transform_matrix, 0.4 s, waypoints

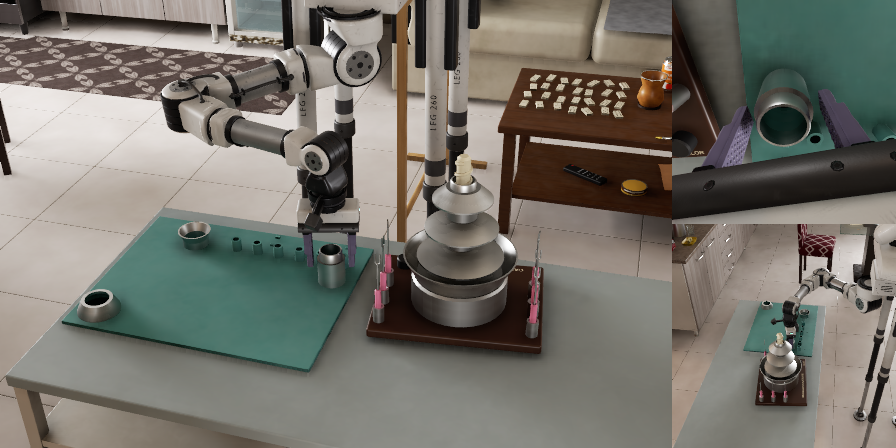R 622 76 56, -1 1 -100, 26 -97 -1, 66. Base. Camera 1972 572 1024, -80 -29 -53, -32 95 -4
matrix: 0.966 0.258 -0.005 0.622 0.258 -0.966 0.009 0.076 -0.003 -0.010 -1.000 0.056; gripper: 0.066
base: 0.000 0.000 0.000

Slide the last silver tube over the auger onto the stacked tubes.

matrix: 0.966 0.257 -0.004 0.622 0.257 -0.966 0.009 0.075 -0.001 -0.009 -1.000 0.055; gripper: 0.026
